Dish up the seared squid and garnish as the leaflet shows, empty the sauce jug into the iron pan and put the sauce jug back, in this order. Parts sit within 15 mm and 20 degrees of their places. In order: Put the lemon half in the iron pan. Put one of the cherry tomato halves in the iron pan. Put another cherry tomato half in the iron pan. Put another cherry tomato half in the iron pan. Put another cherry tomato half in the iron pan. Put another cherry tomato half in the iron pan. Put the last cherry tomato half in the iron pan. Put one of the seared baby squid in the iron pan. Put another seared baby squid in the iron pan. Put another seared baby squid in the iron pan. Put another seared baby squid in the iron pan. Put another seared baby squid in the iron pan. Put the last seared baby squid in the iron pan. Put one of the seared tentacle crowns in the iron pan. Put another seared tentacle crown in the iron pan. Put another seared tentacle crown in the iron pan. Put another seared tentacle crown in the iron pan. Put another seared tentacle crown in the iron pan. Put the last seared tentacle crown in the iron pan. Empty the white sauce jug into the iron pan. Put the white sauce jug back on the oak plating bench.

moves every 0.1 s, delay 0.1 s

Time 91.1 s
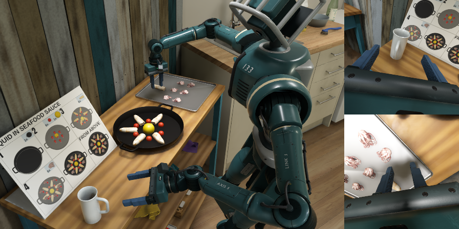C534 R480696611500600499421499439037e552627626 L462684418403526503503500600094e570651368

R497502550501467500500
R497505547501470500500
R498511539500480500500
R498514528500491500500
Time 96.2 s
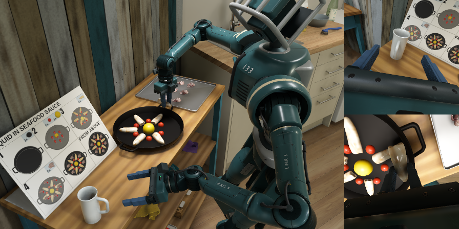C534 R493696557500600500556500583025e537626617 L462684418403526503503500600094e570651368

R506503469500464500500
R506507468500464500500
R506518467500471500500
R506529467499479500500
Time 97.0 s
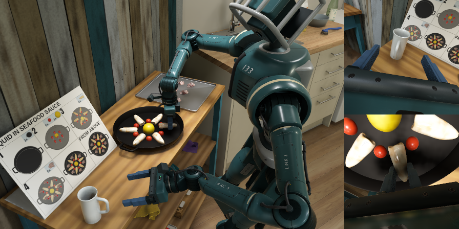C534 R497713537501600500499500600025e524634604 L462684418403526503503500600094e570651368

R500505500
hold
hold
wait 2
R500488500
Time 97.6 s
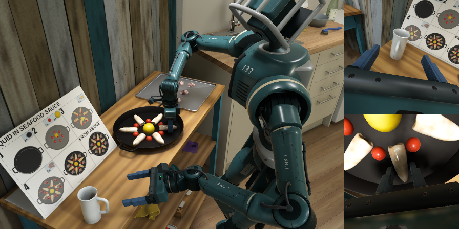C534 R497714537500600500498500600036e524634604 L462684418403526503503500600094e570651368

R500475502
R499467511500502500500
R499465522500505499506
R499472537500513499500
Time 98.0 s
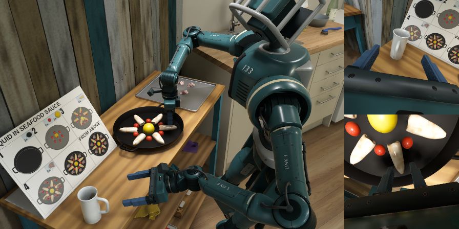C534 R497701542500600500502500600041e528628609 L462684418403526503503500600094e570651368

R497482548500521500507
R497492553500525500500
R497497555500526500505e535494524
R497499556501527500500
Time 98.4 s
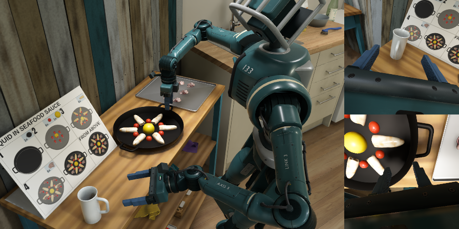C534 R495696564500600499536501593053e543625621 L462684418403526503503500600094e570651368

R497500555501526500503
R497501555500526500500
R497501555500526500500
R498503552500524499500
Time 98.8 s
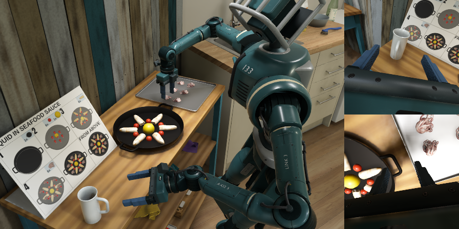C534 R494696589500600499570501572056e557625628 L462684418403526503503500600094e570651368

R498506548501520499500
R497510538501513500500
R498513528501506501500
R499510514
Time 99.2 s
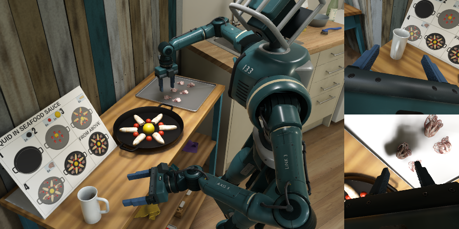C534 R493700605500600500583500555056e562627630 L462684418403526503503500600094e570651368

R500504505500500500500
R500500500
hold
R500502499
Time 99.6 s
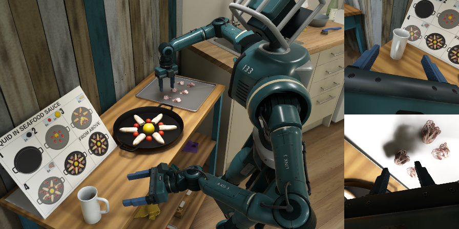C534 R493701607500600500583500555056e562627630 L462684418403526503503500600094e570651368

R500512500500501500500
R500522501500502500500e493502498
R499526501
R499524500
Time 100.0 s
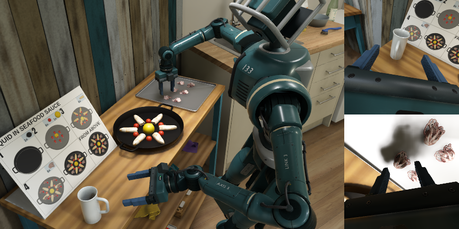C534 R492709607500600500584500554056e560628629 L462684418403526503503500600094e570651368

R500520500
R500513500
R500506500
hold
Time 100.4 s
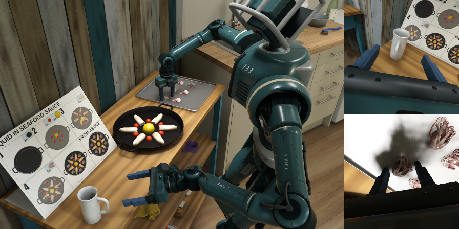C534 R492715607500600500584500554056e558629628 L462684418403526503503500600094e570651368

R500501500500500500480
hold
hold
hold
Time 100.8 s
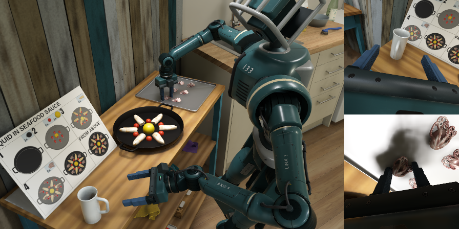C534 R492715607500600500584500554043e558629628 L462684418403526503503500600094e570651368

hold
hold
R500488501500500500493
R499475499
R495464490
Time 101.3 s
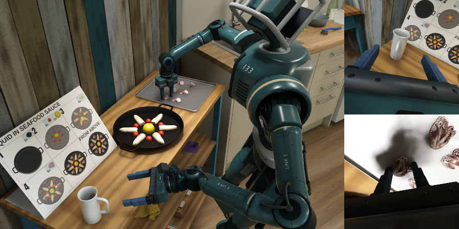C534 R492711607500600500584500554042e560628629 L462684418403526503503500600094e570651368

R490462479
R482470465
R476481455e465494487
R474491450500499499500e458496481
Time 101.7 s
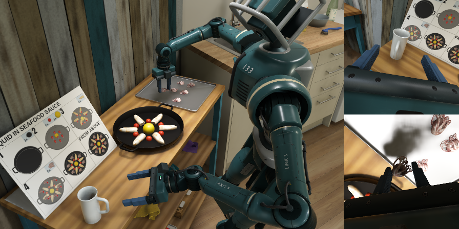C534 R487698596500600500584500554044e552626626 L462684418403526503503500600094e570651368

R474498449500498500500e458498478
R474505449
R475510451
R479522459
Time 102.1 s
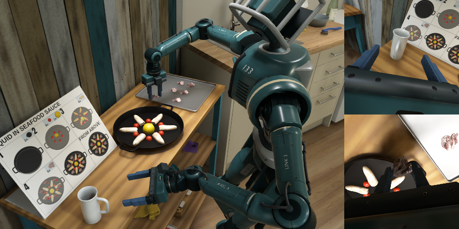C534 R477697576500600500583500555042e538625618 L462684418403526503503500600094e570651368

R485531471500499501500
R492533485
R497529496
R500520500
